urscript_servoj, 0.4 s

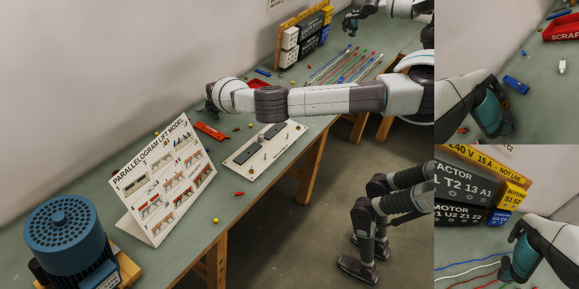R joints 122 89 -104 94 -121 55 -123, 658 -745 152, 0 1 -100, 77 -64 0, 23, tips 25 28 133, 25 89 135, 8 54 93. L joints 111 41 -109 70 96 -29 -4, 913 252 0, 0 0 -100, -85 52 0, 19, tips 24 -31 133, 25 -86 135, 9 -54 92. Torso joints 423. Base. Camera -5 1363 1085, 47 -58 -67, -78 -63 0
servoj([2.1210, 1.5524, -1.8140, 1.6320, -2.1105, 0.9543, -2.1505]) # right
rq_move(206) # right
set_thumb([0.025, 0.028, 0.133]) # right
set_index([0.025, 0.089, 0.135]) # right
set_middle([0.008, 0.054, 0.093]) # right
servoj([1.9402, 0.7074, -1.9085, 1.2172, 1.6673, -0.4980, -0.0663]) # left
rq_move(214) # left
set_thumb([0.024, -0.031, 0.133]) # left
set_index([0.025, -0.086, 0.135]) # left
set_middle([0.009, -0.054, 0.092]) # left
set_torso([0.423])
set_base([0.000, 0.000, 0.0000])

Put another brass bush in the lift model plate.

servoj([1.9399, 0.7047, -1.9137, 1.2127, 1.6722, -0.4930, -0.0688]) # left
rq_move(220) # left
set_thumb([0.024, -0.033, 0.133]) # left
set_index([0.026, -0.082, 0.135]) # left
set_base([0.000, 0.000, -0.0001])
